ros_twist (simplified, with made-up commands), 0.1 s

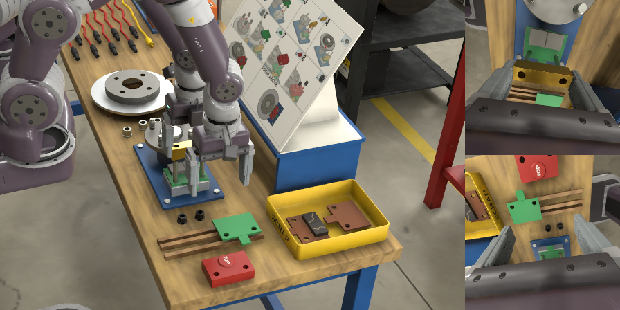R 374 -279 161, 0 0 -100, -100 4 0, 94. L 382 -111 130, 0 1 -100, 100 -4 0, 84. Base. Camera -112 -1325 1070, 35 72 -59, 91 -40 6

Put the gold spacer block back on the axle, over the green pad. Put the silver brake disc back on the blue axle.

right_twist: {linear: {x: 0.000, y: 0.000, z: 0.000}, angular: {x: 0.00, y: 0.00, z: 0.00}}
right_gripper: {position: 0.094}
left_twist: {linear: {x: 0.001, y: 0.003, z: -0.066}, angular: {x: 0.00, y: 0.00, z: 0.00}}
left_gripper: {position: 0.074}
cmd_vel: {linear: {x: 0.000, y: 0.000}, angular: {z: 0.00}}
